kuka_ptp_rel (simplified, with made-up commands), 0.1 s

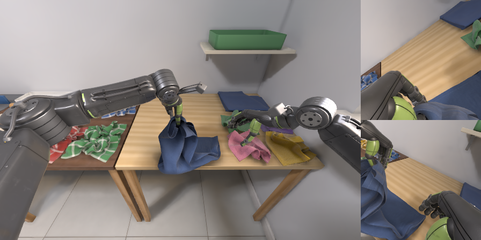R joints 51 62 -35 115 79 -66 34, 483 -209 959, 0 40 -92, 96 26 12, 70, tips 15 4 124, 21 89 125, 4 89 125, -13 89 122, -28 91 108. L joints 96 19 -86 87 65 -79 71, 566 4 959, -5 -10 -99, -100 1 5, 2, tips 14 -30 123, 21 -47 124, 7 -48 126, -12 -47 122, -28 -89 109. Torso joints 336. Base. Head 0 38. Camera 109 -2 1317, 79 0 -62, 0 -100 0

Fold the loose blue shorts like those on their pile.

R: PTP_REL {A1 -0.01, A2 -0.45, A3 0.27, A4 -0.59, A5 0.62, A6 0.15, A7 1.30}
R: GRIP(69.8)
L: PTP_REL {A1 0.46, A2 0.96, A3 0.58, A4 2.05, A5 -0.32, A6 -0.38, A7 1.00}
L: GRIP(0.0)
